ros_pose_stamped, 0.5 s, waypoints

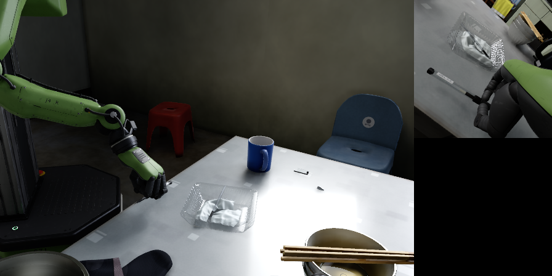R 337 -442 477, -4 -5 -100, 77 -63 0, 0, tips 18 35 106, 19 55 107, 6 44 64, -10 42 56. Camera 298 -1217 973, 22 90 -39, 97 -22 3
pose: {position: {x: 0.3374, y: -0.4419, z: 0.4770}, orientation: {x: 0.903, y: 0.428, z: -0.029, w: 0.015}}
gripper: {position: 0.0000}
thumb: {thumb_x: 0.0179, thumb_y: 0.0350, thumb_z: 0.1055}
index: {index_x: 0.0187, index_y: 0.0554, index_z: 0.1075}
middle: {middle_x: 0.0062, middle_y: 0.0439, middle_z: 0.0637}
ring: {ring_x: -0.0099, ring_y: 0.0417, ring_z: 0.0565}

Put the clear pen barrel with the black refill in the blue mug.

pose: {position: {x: 0.3424, y: -0.4405, z: 0.4815}, orientation: {x: 0.897, y: 0.440, z: -0.033, w: 0.020}}
gripper: {position: 0.0006}
thumb: {thumb_x: 0.0185, thumb_y: 0.0404, thumb_z: 0.1029}
index: {index_x: 0.0198, index_y: 0.0495, index_z: 0.1043}
middle: {middle_x: 0.0062, middle_y: 0.0450, middle_z: 0.0629}
ring: {ring_x: -0.0099, ring_y: 0.0427, ring_z: 0.0556}
